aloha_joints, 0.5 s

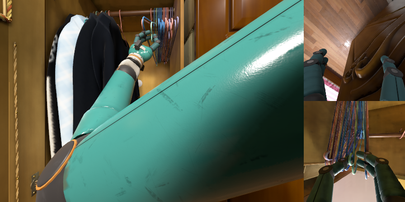R joints 80 -16 49 102 -11 32 -132, 532 -373 216, 10 -56 82, 78 55 28, 9, tips 0 -14 146, 12 12 147, -12 12 146. L joints 156 68 -109 78 -53 104 -53, 499 242 119, 0 0 -100, 0 -100 0, 126, tips 0 75 145, 12 -74 147, -12 -74 147. Torso joints 419. Head -41 0. Camera 169 -59 -56, 75 -66 0, -66 -75 0
[2.724, 1.193, -1.897, 1.354, -0.917, 1.807, -0.922, 1.00, 0.000, 0.075, 0.145, 0.012, -0.074, 0.147, -0.012, -0.074, 0.147, 1.389, -0.281, 0.855, 1.780, -0.196, 0.562, -2.297, 0.07, 0.000, -0.014, 0.146, 0.012, 0.012, 0.147, -0.012, 0.012, 0.146, 0.419, -0.719, 0.000]

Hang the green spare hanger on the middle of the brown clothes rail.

[2.724, 1.194, -1.897, 1.354, -0.917, 1.807, -0.923, 1.00, 0.000, 0.075, 0.145, 0.012, -0.074, 0.147, -0.012, -0.074, 0.147, 1.432, -0.233, 0.839, 1.811, -0.221, 0.438, -2.292, 0.06, 0.000, -0.013, 0.145, 0.012, 0.012, 0.147, -0.012, 0.012, 0.146, 0.419, -0.719, 0.000]
